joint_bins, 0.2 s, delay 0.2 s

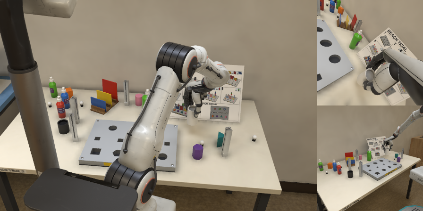R joints 14 36 88 34 47 -97, 738 -45 899, 1 -1 -100, 78 63 0, 43, tips 21 33 177, 34 96 178, 8 97 177, -14 60 79, -31 60 72. Torso joints 505. Base. Camera -478 -236 1736, 80 24 -56, 30 -95 2

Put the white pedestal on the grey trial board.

117 125 132 123 140 113 53 128 128 128 128 128 128 128 128 128 128 128 128 128 128 128 128 128 128 128
